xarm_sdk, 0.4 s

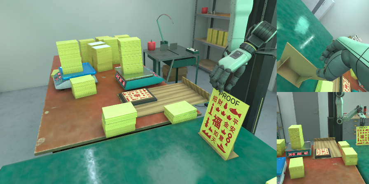R 396 178 1075, 6 -17 -98, 98 -17 9, 30, tips 20 32 148, 27 81 150, 5 81 150, -16 81 145. Base. Camera 1111 614 1439, -48 -76 -44, -83 55 -4
arm.set_servo_cartesian([396.4, 177.7, 1074.9, 174.9, 8.8, 79.3])
arm.set_gripper_position(221)
arm.move_thumb(19.6, 31.8, 148.5)
arm.move_index(26.9, 80.8, 150.0)
arm.move_middle(5.1, 81.0, 149.7)
arm.move_ring(-15.9, 81.3, 145.3)
base.move(0.0, 0.0, 0.0)

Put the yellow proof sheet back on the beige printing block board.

arm.set_servo_cartesian([392.4, 219.1, 1084.8, 168.1, 10.3, 82.8])
arm.set_gripper_position(224)
arm.move_thumb(19.7, 31.5, 148.5)
arm.move_index(26.9, 80.9, 150.0)
arm.move_middle(5.1, 81.3, 149.7)
arm.move_ring(-16.0, 81.2, 145.4)
